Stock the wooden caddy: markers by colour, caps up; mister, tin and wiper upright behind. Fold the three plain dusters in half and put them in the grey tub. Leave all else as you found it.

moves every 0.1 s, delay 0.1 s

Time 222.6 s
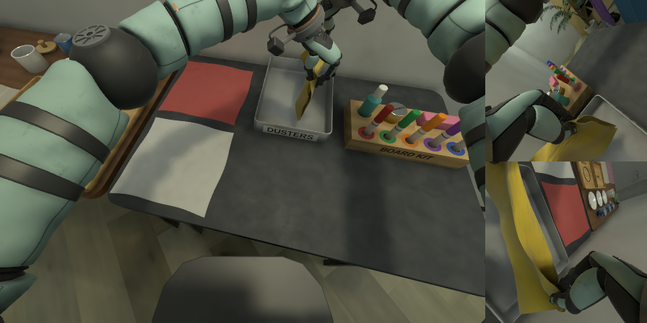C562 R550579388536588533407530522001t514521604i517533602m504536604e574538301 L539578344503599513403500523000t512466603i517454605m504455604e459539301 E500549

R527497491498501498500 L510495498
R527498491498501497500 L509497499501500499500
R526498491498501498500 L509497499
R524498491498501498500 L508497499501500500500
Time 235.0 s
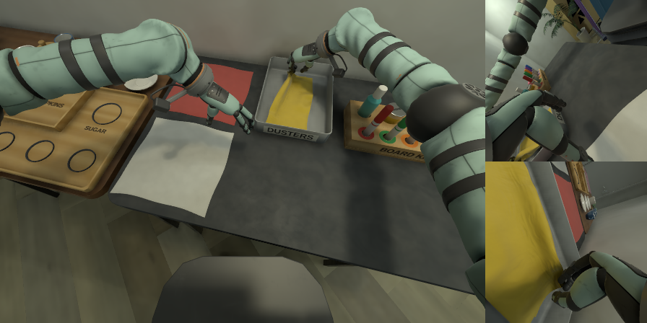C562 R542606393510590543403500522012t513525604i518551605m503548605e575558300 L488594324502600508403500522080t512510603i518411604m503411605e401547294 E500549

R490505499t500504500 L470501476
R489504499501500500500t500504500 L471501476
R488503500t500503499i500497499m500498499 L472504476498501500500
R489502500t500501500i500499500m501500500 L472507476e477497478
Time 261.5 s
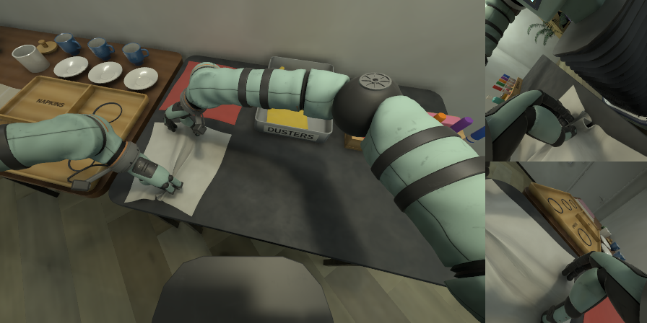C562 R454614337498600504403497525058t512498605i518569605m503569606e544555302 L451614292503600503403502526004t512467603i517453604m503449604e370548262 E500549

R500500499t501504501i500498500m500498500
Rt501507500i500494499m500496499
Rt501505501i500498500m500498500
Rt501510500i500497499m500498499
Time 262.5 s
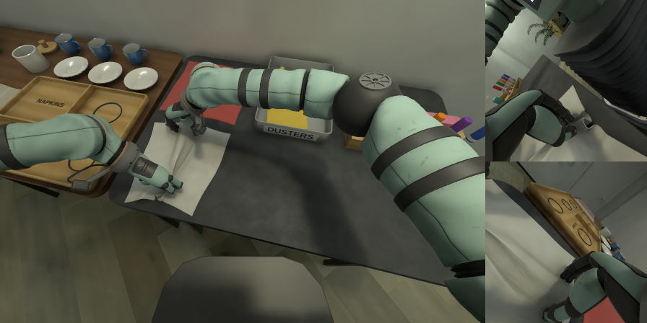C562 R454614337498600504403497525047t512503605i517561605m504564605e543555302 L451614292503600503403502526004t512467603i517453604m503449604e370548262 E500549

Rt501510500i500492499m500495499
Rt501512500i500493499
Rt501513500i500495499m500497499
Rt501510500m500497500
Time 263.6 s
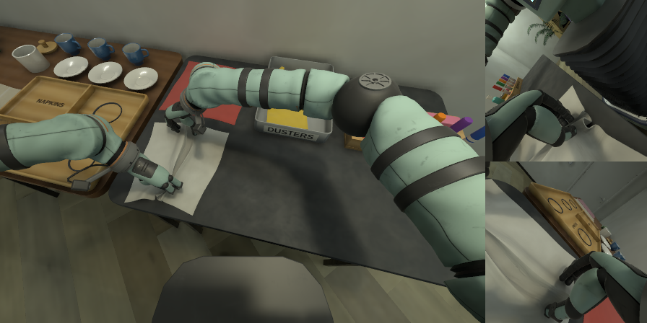C562 R454614337498600504403497525039t512506604i517556605m504559605e543555302 L451614292503600503403502526004t512467603i517453604m503449604e370548262 E500549

Ri500501500
hold
hold
Rt501503500
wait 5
Rt502514500
Rt501512501
Rm500500501
Rt501512500
Rt502514500
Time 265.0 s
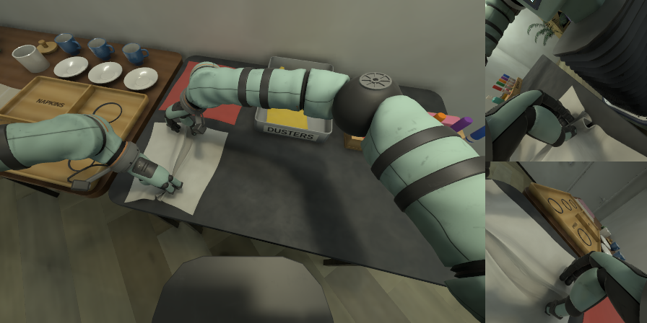C562 R454614337498600504403497525036t513509605i517557605m504559605e543555302 L451614292503600503403502526004t512468603i517453604m503450604e370548262 E500549

Rt502514500
Rt502514500
Rt502515499
Rt502516499
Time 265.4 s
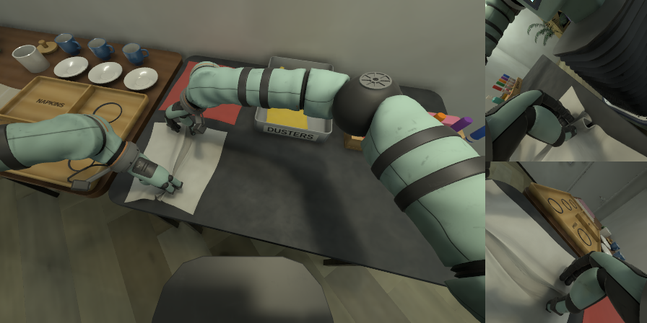C562 R454613337498600504403497525033t513512606i517557605m504559606e543555303 L451614292503600503403502526004t512468603i517453604m503450604e370548262 E500549

hold
hold
hold
hold
Rt499510498m500498500
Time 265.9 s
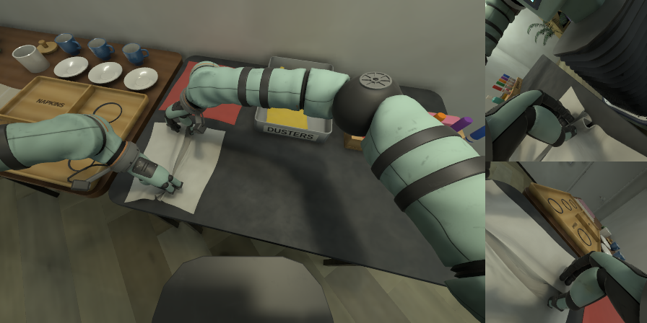C562 R454613337498600504403497525028t513517606i517557605m504559606e543555303 L451614292503600503403502526004t512468603i517453604m503450604e370548262 E500549

Ri500496500m500494500
R499501499
Rt500508498m500494499
Rt500506499i500496501m500494500
Rt500504499i500496500m500495500
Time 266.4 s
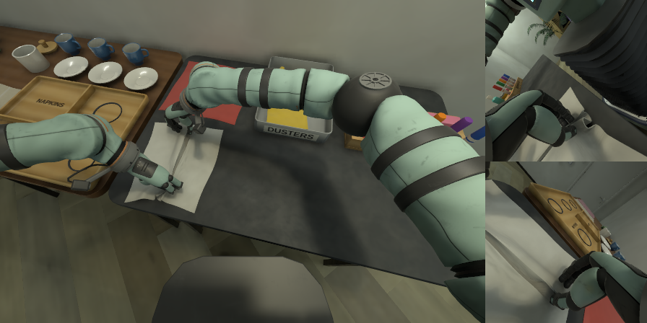C562 R454614337498600504403497525019t513521605i517553605m504553605e543555302 L451614292503600503403502526004t512467603i517453604m503450604e370548262 E500549

Rt500503499i500495500m500495500
Ri500494499m500494499
Ri500495500m500494499
Ri500495500m500494500
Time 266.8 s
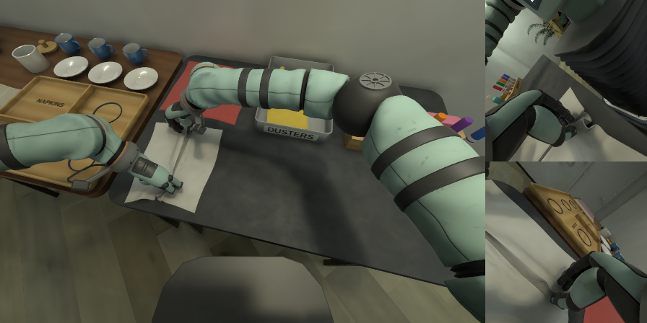C562 R454614337497600504403497525012t513522605i517547605m504547605e544555302 L451614292503600503403502526004t512467603i517453604m503449604e370548262 E500549

Rt500502500i500496500m500495500
Ri500495500m500494500
Ri500495499m500499499
Ri500495499
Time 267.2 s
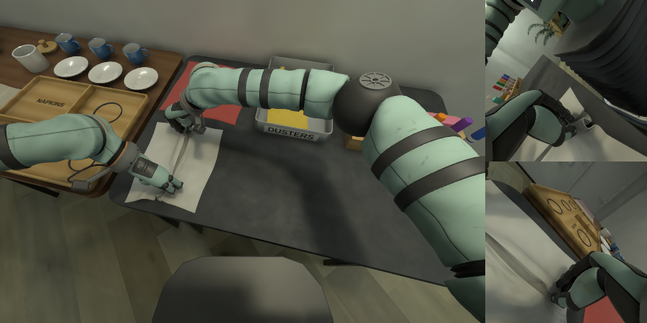C562 R454613337497600504403496525006t513523605i518542605m503543607e544555302 L451614292503600503403502526003t512467603i517453604m503449604e371548262 E500549

Rt500505499i500499499m500496498
Rt501512497i499496498m500493498
Rt502518494i499492496m501491497
Rt502519493i499492496m501491496
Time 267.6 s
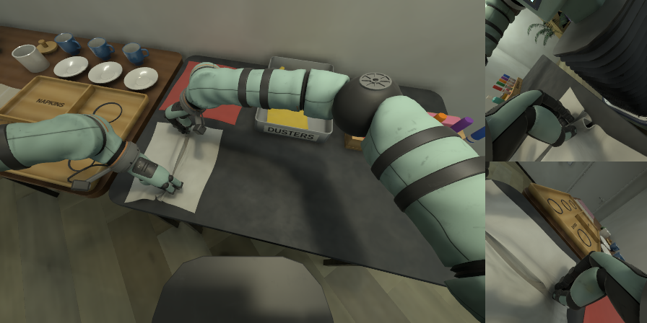C562 R454614337497600504403496525000t513528604i517536603m503540605e544555302 L451614292503600503403502526003t512467603i517453604m503449604e371548262 E500549

hold
Rt503516494i499493496m500496498
Rt503516494
Rt503517494i498492496m500496498
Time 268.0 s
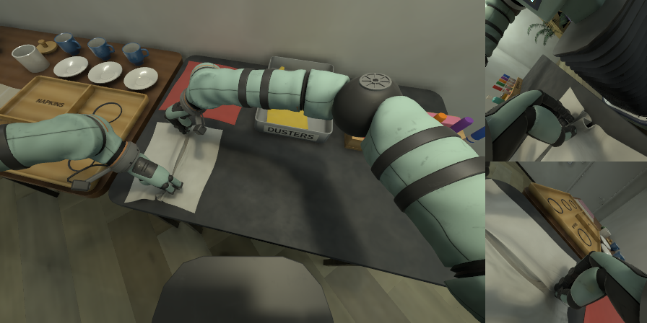C562 R454614337497600504403496525000t511531603i517535603m504536603e544555302 L451614292503600503403502526004t512467603i517453604m503450604e371548262 E500549

Rm501496499
hold
Rm500496498
R501499499
hold
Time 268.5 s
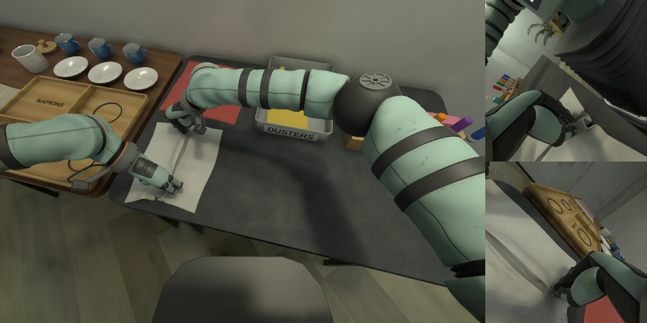C562 R454614337497600504403496525000t512532603i518536603m505535604e544555302 L451614292503600503403502526004t512467603i517453604m503450604e371548262 E500549

Rt503517494
hold
hold
Rt503517493i498490495
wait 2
R501496499t503515494i499492496m500498498
R501493499t502503498i500505501m499510502
R501490498t501484501i502523503m500524503
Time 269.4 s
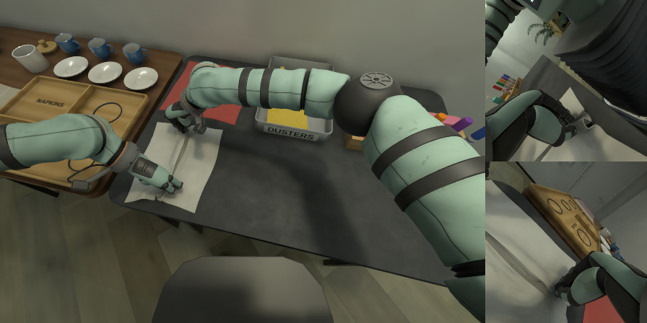C562 R454613337497600504403496525000t512532604i517537604m504535604e544555302 L451614292503600503403502526004t512467603i517453604m503449604e371548262 E500549

R502488497t501476501i501528502m499534503
R502488496t500477501i500526500m500525500
R502488494i500516499m500515498
R501491494m500505498
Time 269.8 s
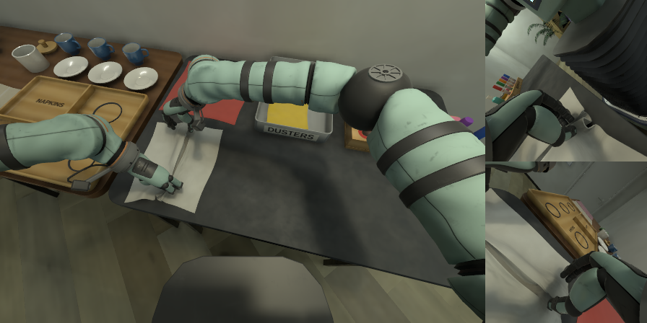C562 R454609335497600504403496525042t513512605i518566606m504567606e545552303 L451614292503600503403502526004t512467603i517453604m503449604e371548262 E500549

R501493495
R501495496
R500497496
hold
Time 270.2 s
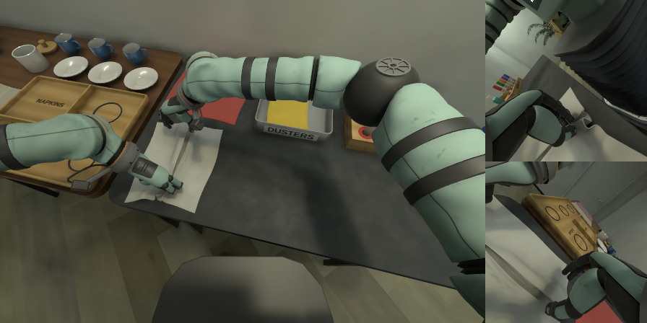C562 R454607334497600504403496525049t513508604i518570606m504570605e546550303 L451614292503600503403502526004t512467603i517453604m503449604e371548262 E500549

hold
hold
R501502497t500495500i500505500m500505500
R501506496t500494500i500506500m500506500
R501509495500500499500
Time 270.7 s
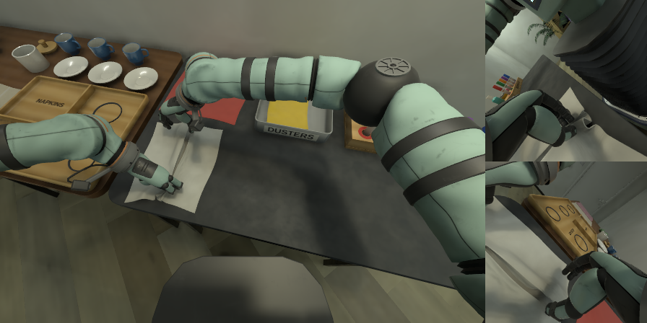C562 R454607333497600504403496525051t513507604i518572606m504571605e546550303 L451614292503600503403502526004t512467603i517453604m503449604e371548262 E500549

R501511495
R501510497e497504499
R502508498
R501506499
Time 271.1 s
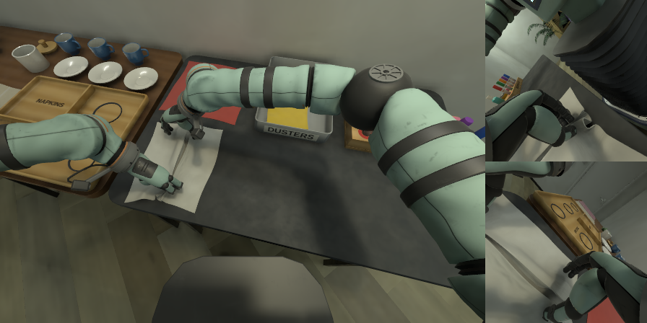C562 R454612332498600504403497525061t512502604i518576606m504576605e546552303 L451614292503600503403502526004t512467603i517453604m503449604e371548262 E500549

R501504499
R501501499
hold
hold
Rt500507500i500496499m500494500
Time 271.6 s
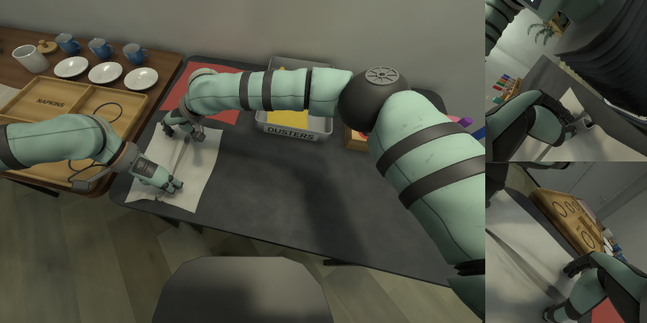C562 R454614332498600504403498525061t512502604i518576606m504576605e545553303 L451614292503600503403502526004t512467603i517453604m503449604e371548262 E500549

Rt500513500i500490500m500489500
Rt500514500i500489500m500488500
Rt500502500i500487500m500488500
Ri500488500m500489500
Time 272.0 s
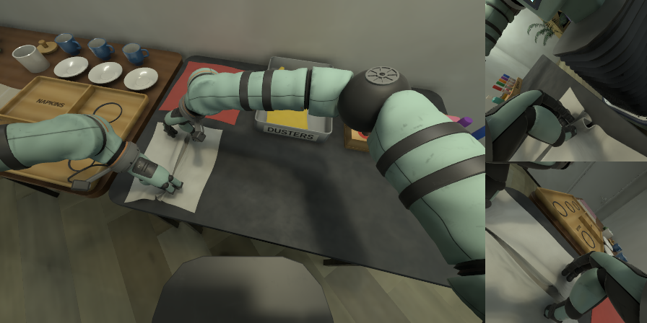C562 R454614332499600504403498525047t512506604i518567606m504566605e545553303 L451614292503600503403502526004t512468603i517453604m503450604e370548262 E500549

Rt501508500i500498500m500499500
Rt501518499i499496499m500499499
Rt502524498i499492498m500498499
hold
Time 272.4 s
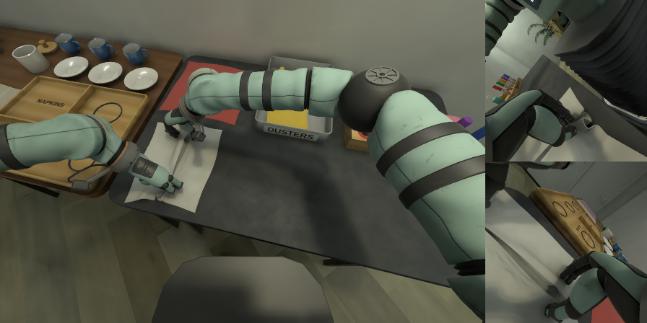C562 R454614332499600504403498525038t512509604i518559605m504560605e545553303 L451614292503600503403502526004t512468603i517453604m503450604e370548262 E500549

Rt501519497i500493498m500495499
Rt501514497i500494499m500494499
Rt501511497i500494499m500494499
Rt501508498i500495499m500495499
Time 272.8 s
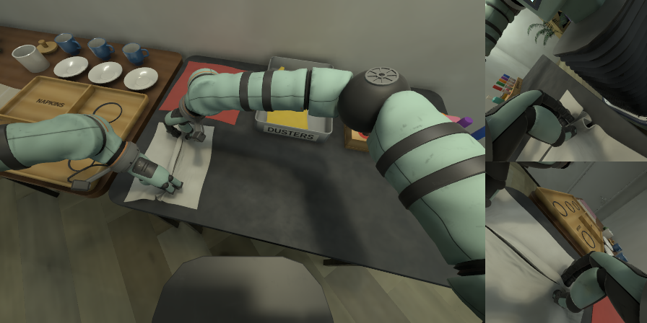C562 R454614332499600504403498525011t514528602i517550603m504554604e545553303 L451614292503600503403502526004t512467603i517453604m503450604e370548262 E500549

Rt500505499i500496499m500496500
Rt500501500i500498500m500498500
Rt500499501i500499501m500498501
Rt499498501i500500501
Rt499497502
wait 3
Rt500499500i500499500m500498500
Rt500505498i500495499m500496499
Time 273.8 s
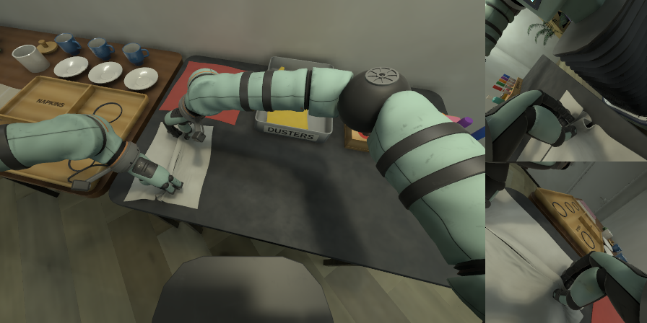C562 R454614332498600504403497525008t513529603i517549604m504550605e545553303 L451614292503600503403502526004t512467603i517453604m503450604e371548262 E500549

Rt501510496i500492497m500494498
Rt501512496i500491497
Rm500495498
hold
Rt501511496i499492497
Rm500495498
Rt502512496
hold
Ri500492497m500496499
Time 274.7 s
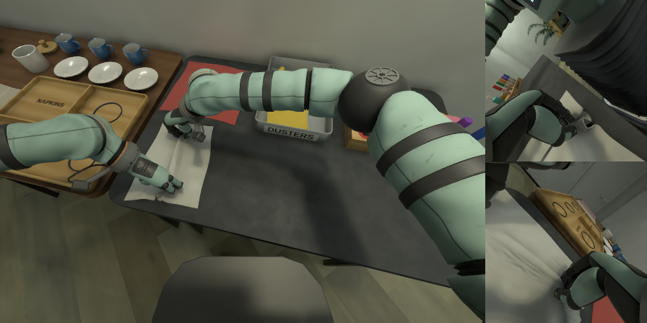C562 R454614332498600504403497525003t512531603i517546604m503547604e545553303 L451614292503600503403502526003t512467603i517453604m503450604e371548262 E500549

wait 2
Ri499491497
R501498499 L501499499
R501495499t501512496 L501496499
R502491499m501496499 L501492499
R502488499t502512496 L501488498
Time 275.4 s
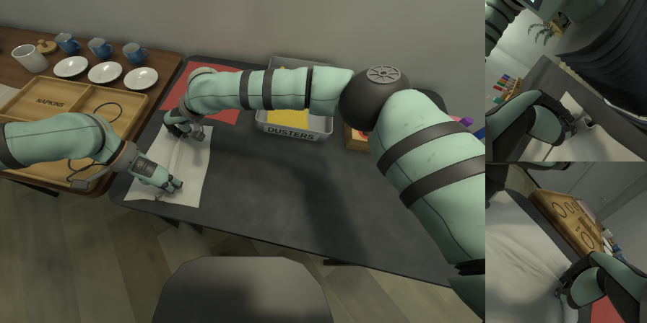C562 R454613331498600504403497525001t512532603i517545604m503545604e546553303 L451613292503600503403502526002t512466603i517453604m503451604e371547261 E500549

R501484499i500491497 L501485498
R501481499t502512496m500496498 L501482499t502490496i500508497
R501482499m500495498 L501482499m500502500
R501484499t501513496 L501484499
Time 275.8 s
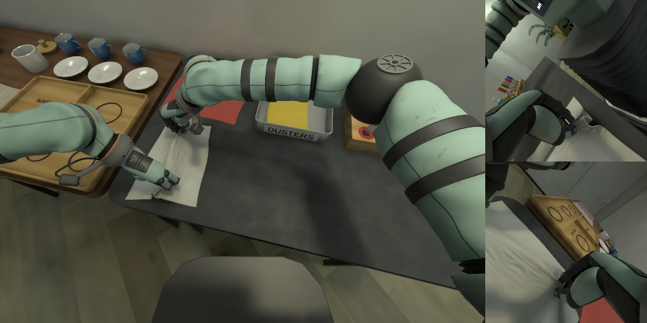C562 R454606332498600504403497525001t513531603i518544605m504545605e546549303 L451607292503600503403502526001t512466603i518453604m503452603e370544260 E500549

R501487499t501514495i499491496 L501488499
R501491499 L501491499t502489496
R501495499
R501497499 Lm501502499
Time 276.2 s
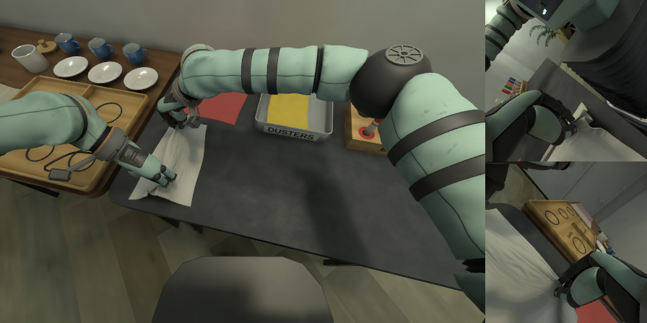C562 R454602332498600504403497525001t513531604i518545605m504544605e547546303 L451602292503600503403502526000t513466603i518453604m503452604e370541260 E500549

Li499508497
hold
hold
R502495499 L501495499
R503491500 L502490500
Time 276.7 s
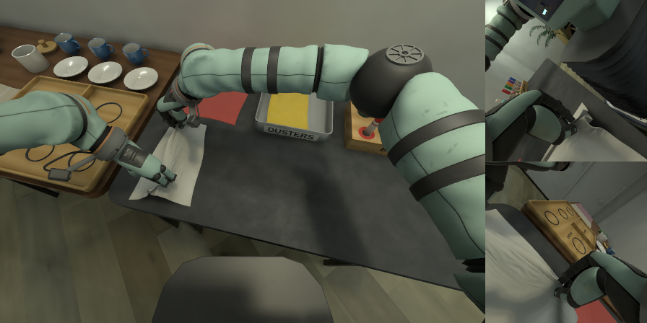C562 R454602332498600504403497525001t513531604i518545605m504544605e547546303 L451602292503600503403502526000t513465603i518453604m504452604e370541260 E500549

R503487501501499499500 L503486502
R504483502 L503483503500499501500
R505478503501499499500 L503480503
R506476504 L504476504500499501500
